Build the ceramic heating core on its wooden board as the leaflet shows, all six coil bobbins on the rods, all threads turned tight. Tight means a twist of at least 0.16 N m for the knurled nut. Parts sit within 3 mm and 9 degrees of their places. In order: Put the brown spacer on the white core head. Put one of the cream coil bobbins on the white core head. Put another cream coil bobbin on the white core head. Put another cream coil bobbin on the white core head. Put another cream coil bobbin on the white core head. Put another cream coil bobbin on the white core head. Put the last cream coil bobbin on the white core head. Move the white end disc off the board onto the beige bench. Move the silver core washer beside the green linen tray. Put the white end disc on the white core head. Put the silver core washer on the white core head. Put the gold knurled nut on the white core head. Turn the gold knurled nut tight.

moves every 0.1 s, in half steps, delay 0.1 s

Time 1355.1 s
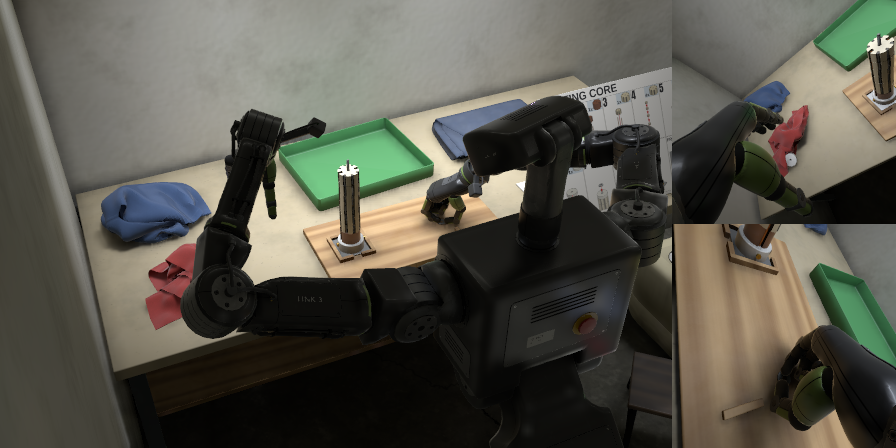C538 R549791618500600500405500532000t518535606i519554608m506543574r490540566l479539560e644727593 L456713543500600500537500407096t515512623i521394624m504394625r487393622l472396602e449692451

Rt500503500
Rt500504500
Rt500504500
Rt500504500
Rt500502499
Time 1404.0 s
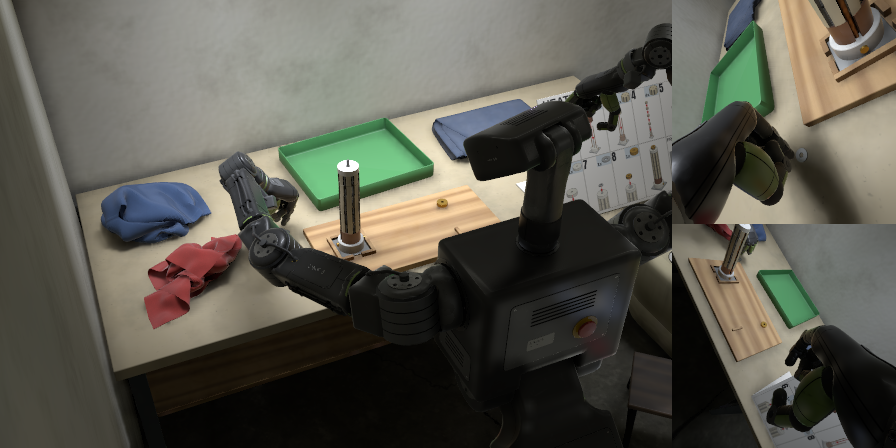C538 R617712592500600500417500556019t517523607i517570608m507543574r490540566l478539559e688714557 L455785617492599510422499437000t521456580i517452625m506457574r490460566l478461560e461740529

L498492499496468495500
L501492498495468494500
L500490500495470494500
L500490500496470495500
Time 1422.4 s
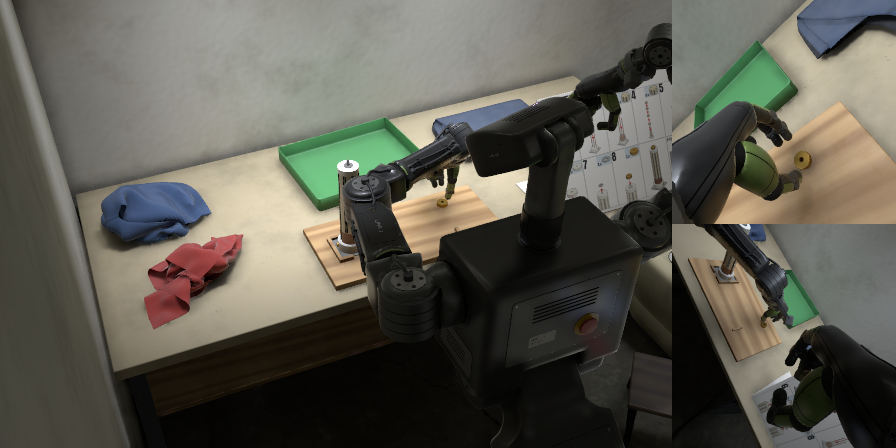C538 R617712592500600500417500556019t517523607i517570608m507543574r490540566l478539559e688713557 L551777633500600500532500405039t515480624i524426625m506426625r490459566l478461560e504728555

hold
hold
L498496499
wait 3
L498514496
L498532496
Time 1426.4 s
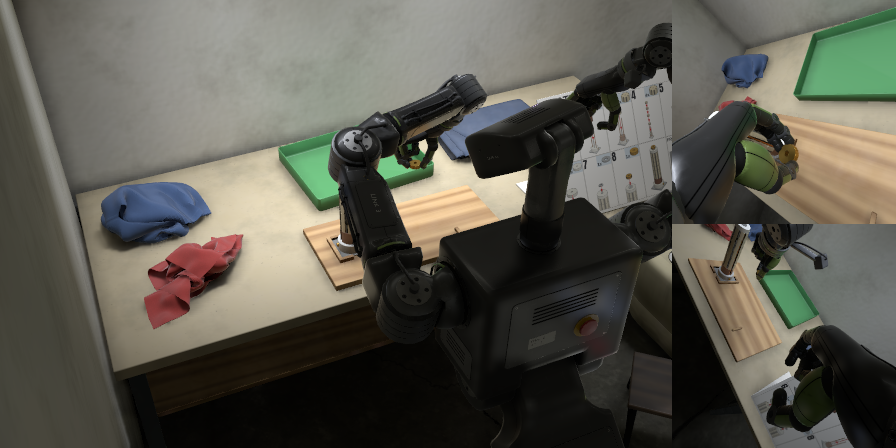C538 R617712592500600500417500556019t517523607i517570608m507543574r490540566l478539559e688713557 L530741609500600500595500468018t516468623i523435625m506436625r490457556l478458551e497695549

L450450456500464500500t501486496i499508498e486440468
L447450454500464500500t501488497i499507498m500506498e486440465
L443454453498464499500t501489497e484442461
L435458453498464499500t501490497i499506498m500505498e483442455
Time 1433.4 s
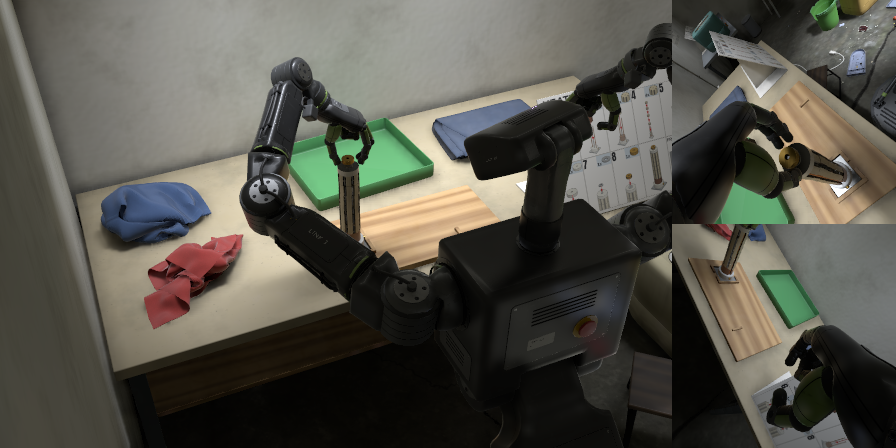C538 R617712592500600500417500556019t517523607i517570608m507543574r490540566l478539559e688713557 L496730598500600500402500482034t515478624i524429626m506430626r490460563l479460556e460707529

Ll500500502
Lr500500502l500500502
Lr500500502l501501502
L500498497500496500500
L497498498500478500500
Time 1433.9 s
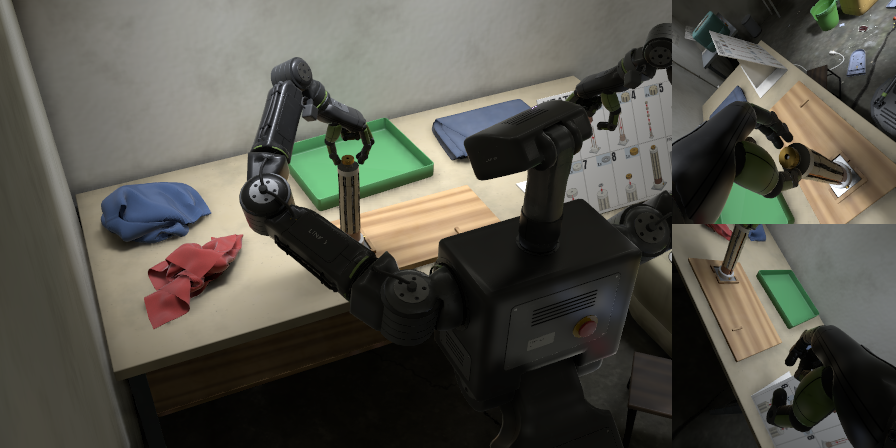C538 R617712592500600500417500556019t517523607i517570608m507543574r490540566l478539559e688713557 L496730598500600500402500482034t515478625i524429626m506429625r490460566l479461559e460707529

L492498497500454500500
L492496497500424500500e460490443
L497496498502404501500e460478433
L500498497502398501500
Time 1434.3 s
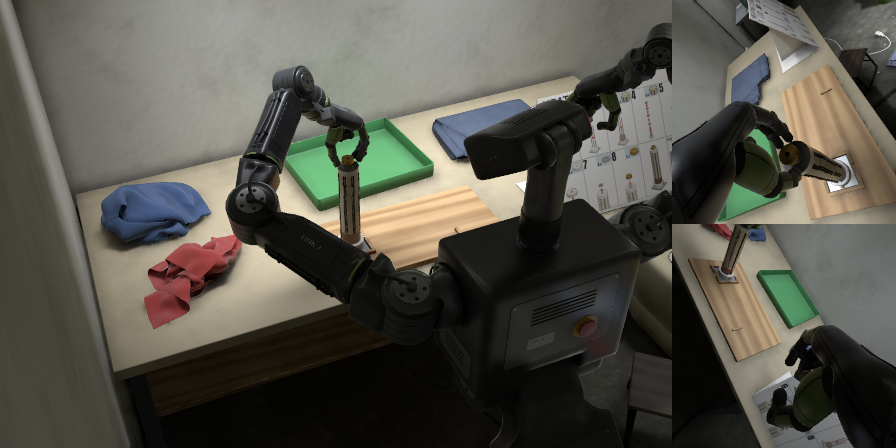C538 R617712592500600500417500556019t517523607i517570608m507543574r490540566l478539559e688713557 L495730598499600499424499435034t515478625i524429626m506429625r490460566l479461560e452705518

L500500497501400498500
L500498500501400498500
L500498500501402498500e511452488
L501498498502398501500
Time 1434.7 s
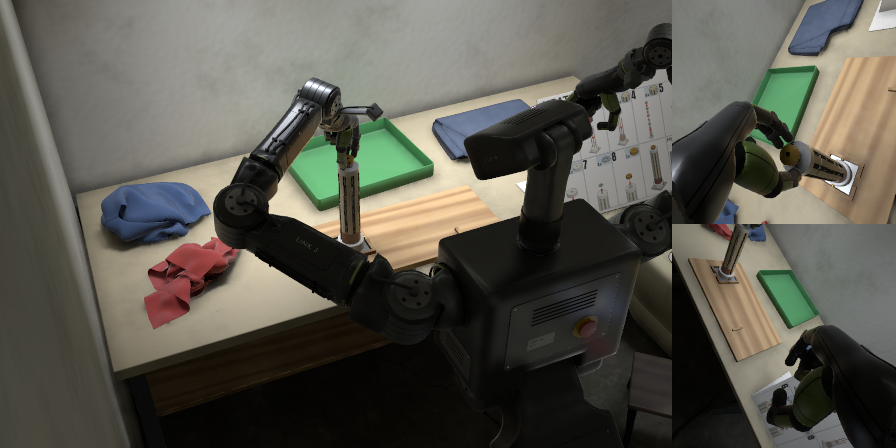C538 R617712592500600500417500556019t517523607i517570608m507543574r490540566l478539559e688713557 L495730598500600500479500402034t515478625i524429626m506429625r490460566l479461560e450700512

L500498497500394500500
L501498498501392498500e549448541
L500498497500390500500
L500498497500390500500
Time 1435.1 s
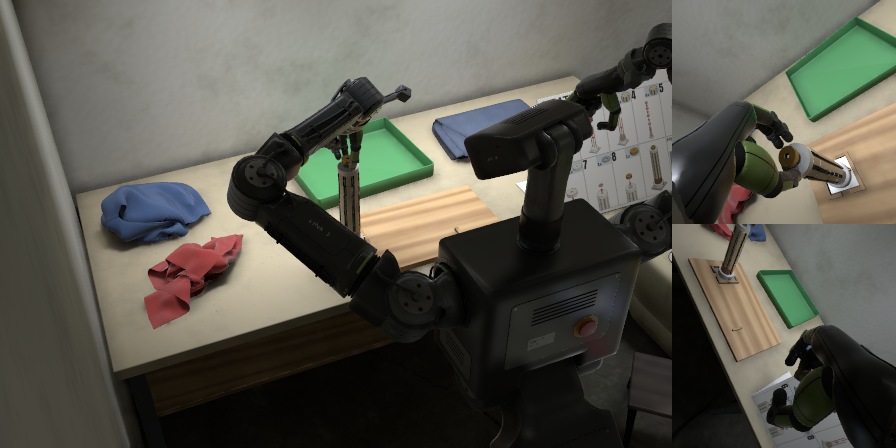C538 R617712592500600500417500556019t517523607i517570608m507543574r490540566l478539559e688713557 L495730598500600500562500422034t515478625i524429626m506429625r490460566l479461560e461687519

L500500497500390500500e580468563
L501500496497392500500e597452554
L502500494497392500500e610446546
L501496496500390500500e601472549
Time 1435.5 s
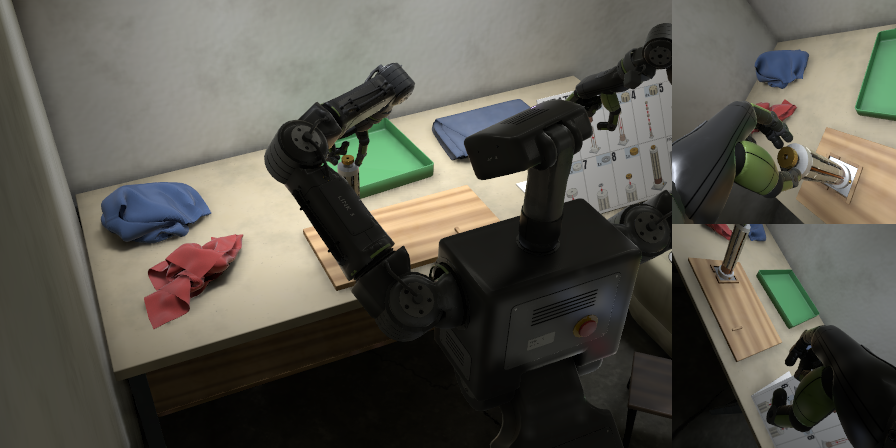C538 R617712592500600500417500556019t517523607i517570608m507543574r490540566l478539559e688713557 L494731598500600500600500492034t515478625i524429626m506429625r490460566l479461560e480678530

L501496496500392500500
L501500496498406499500e569518548
L500502497498430499500
L500496497500458500500
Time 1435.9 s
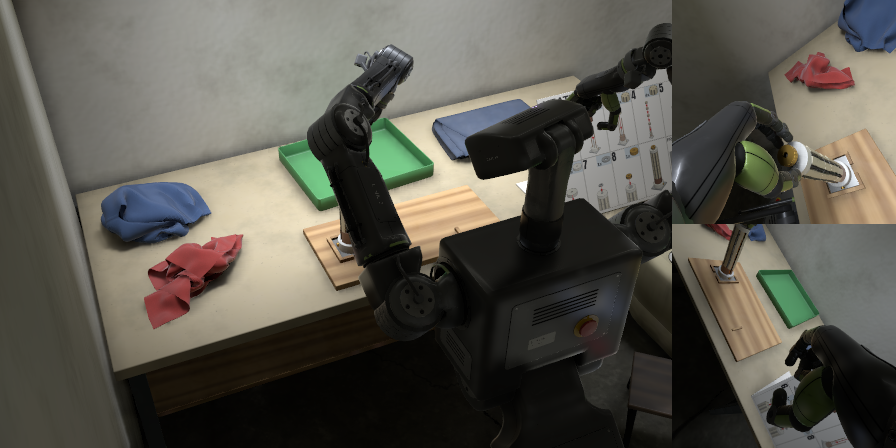C538 R617712592500600500417500556019t517523607i517570608m507543574r490540566l478539559e688713557 L495730598500600500582500557034t515478625i524429626m506429625r490460566l479461560e495679539

L501496496500482500500
hold
hold
Lt500498500i500502500m500502500
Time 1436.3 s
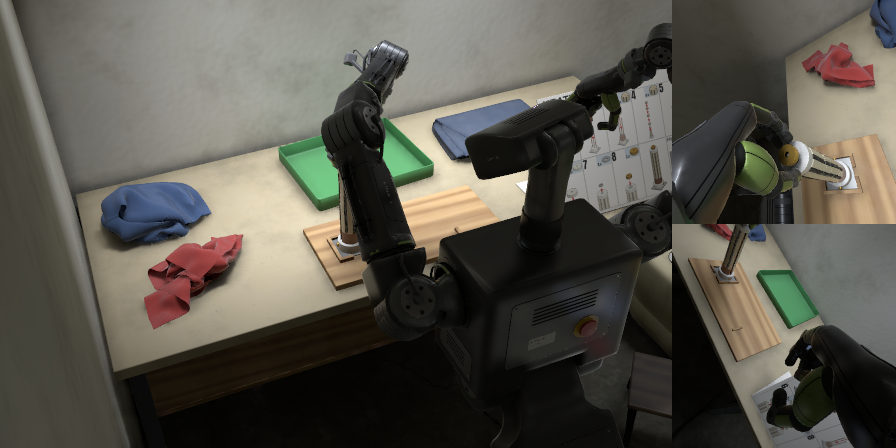C538 R617712592500600500417500556019t517523607i517570608m507543574r490540566l478539559e688713557 L495730598500600500577500564034t515478625i524429626m506429625r490460566l479461560e498679540

Lt500494500i500506500m500505500
L498498499500502500500i500506500m500505500
Lt500495500i500506500m500505500
L500498497500504500500t500496499i500503499m500502499
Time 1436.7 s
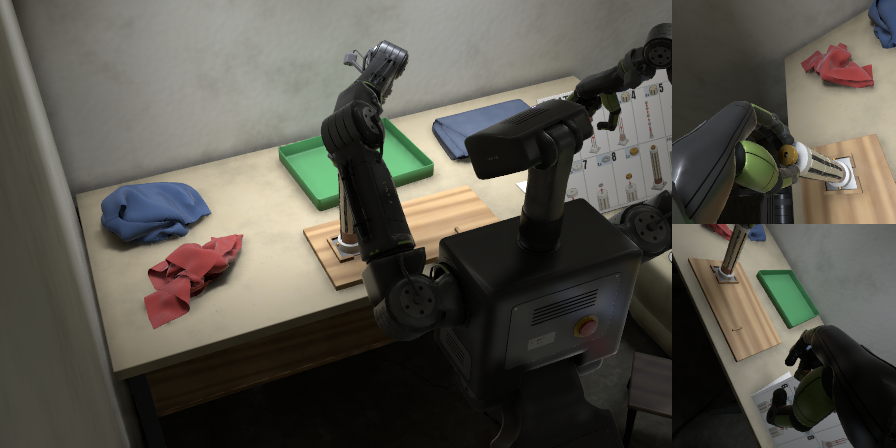C538 R617712592500600500417500556019t517523607i517570608m507543574r490540566l478539559e688713557 L495730598500600500577500563024t515473625i524434626m506434625r490460566l479461560e498679540

L498498496502522501500t501489497i499506498m500506498r500500497l500500498e498482486
L498498496502546501500t502483495i499509497m500508497
L498498496500574500500t501484495l501500497
L497498498500596500500t501484495r500500497l501500497
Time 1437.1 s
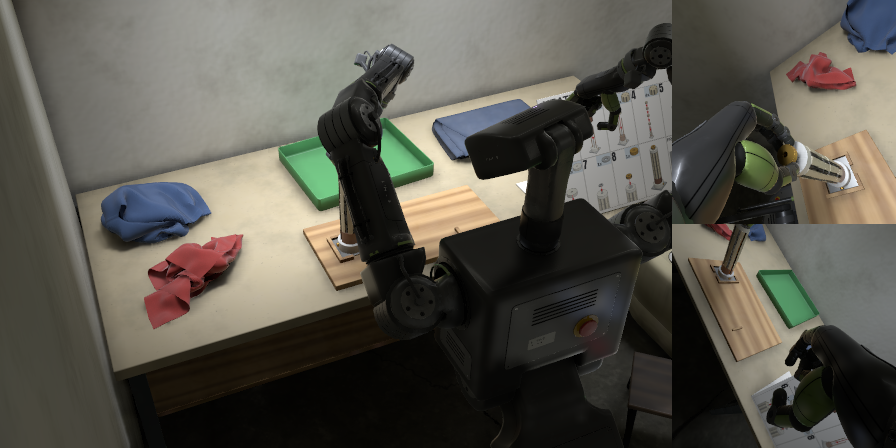C538 R617712592500600500417500556019t517523607i517570608m507543574r490540566l478539559e688713557 L495730598500600500594500535019t516470624i524437625m506436625r491460564l479461557e494674535

L497498498500606500500t500485496
L497496498500606500500t500487496i499506498m500506498r500500497l500500498e418492440
L497496500501608498500t500488497i499505499r499500497l500500498
L497496500501608498500t500489497m500504498l500500498
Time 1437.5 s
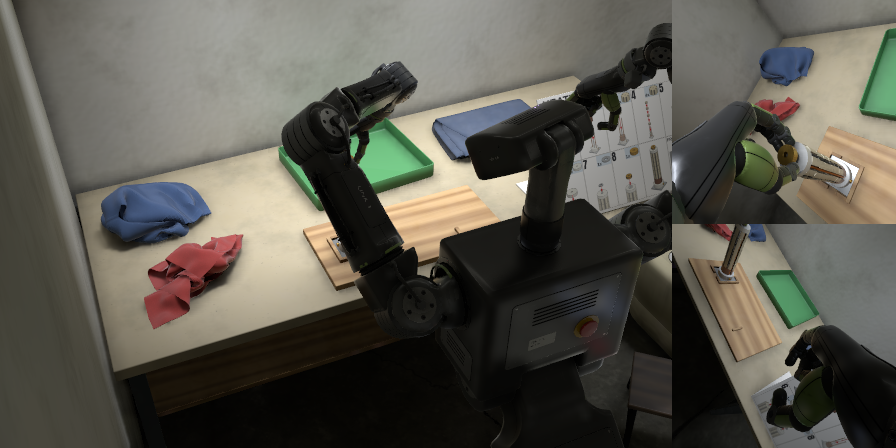C538 R617712592500600500417500556019t517523607i517570608m507543574r490540566l478539559e688713557 L495730598500600499590500457019t516471624i524437625m507436625r491460560l479461555e477671522

L498496499500608500500t500491498i499504499m499504499r500499497l500499498e416526439
L498496499500606500500t500492498i499503499m499503499l500499498
L497496500501604498500t499493498m500502499r500499498e427550451
L496496499501604498500t499494498i499502499r499499499l500499499
